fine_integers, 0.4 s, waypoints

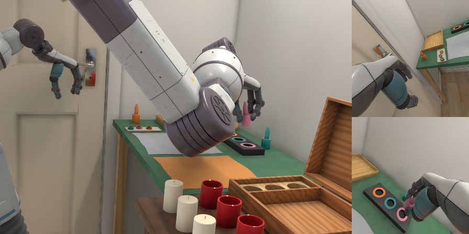R 743 -237 922, 15 -5 -99, 95 -28 16, 23, tips 22 36 153, 34 80 154, 9 80 154. L 428 327 930, 14 1 -99, -99 -8 -14, 58, tips 22 -19 153, 30 -97 155, 6 -97 155. Base. Camera -432 -942 1198, 74 64 -22, 66 -74 8
74283,-23688,92198,24121,17953,1361,2343,2162,3620,15280,3398,8010,15444,914,7996,15420,42790,32658,93005,-22313,20518,-1447,5784,2170,-1910,15268,2982,-9727,15460,594,-9740,15470,0,0,0

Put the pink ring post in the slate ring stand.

74069,-25437,88221,24046,17895,1486,817,2161,4292,15104,3297,7422,15343,920,7607,15348,42742,32677,92945,-22315,20512,-1416,5715,2180,-1887,15268,2962,-9709,15418,589,-9727,15431,-6,-1,-1
